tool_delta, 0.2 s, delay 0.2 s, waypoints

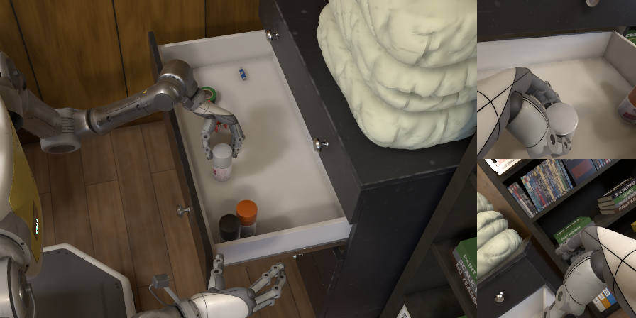R 54 1041 563, 35 29 89, 94 -13 -32, 104, tips 9 -10 133, 25 112 135, 7 113 135, -11 113 131. L 1 1247 998, 7 83 -55, -95 -12 -30, 47, tips 13 -16 134, 25 -79 136, 7 -80 135, -11 -74 132. Camera 1335, 3 79 62, 100 -3 0

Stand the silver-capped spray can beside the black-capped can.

R500500500500500500500 L506501492500500501483t502476496i499513497m500509498r499501500
